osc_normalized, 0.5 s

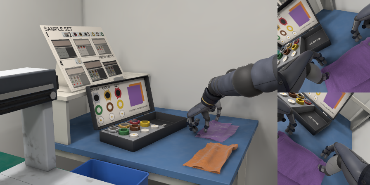R 722 -242 30, -16 9 -98, 93 34 -12, 28, tips 15 25 125, 24 69 126, 6 68 125, -10 40 66, -21 39 59. L 676 -68 28, -9 -16 -98, -98 -17 12, 29, tips 15 -25 124, 23 -69 125, 6 -69 125, -10 -40 66, -21 -39 60. Base. Camera 27 961 432, 69 -70 -20, -71 -70 0

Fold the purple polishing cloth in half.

[-0.002, -0.002, 0.084, 0.010, -0.028, 0.014, 0.41, 0.000, 0.000, 0.000, 0.000, 0.000, 0.000, 0.000, 0.000, 0.000, 0.000, 0.000, 0.000, 0.000, 0.000, 0.000, -0.009, 0.000, 0.082, 0.010, -0.028, -0.001, 0.41, 0.000, 0.000, 0.000, 0.000, 0.000, 0.000, 0.000, 0.000, 0.000, 0.000, 0.000, 0.000, 0.000, 0.000, 0.000, 0.000, 0.000, 0.000]
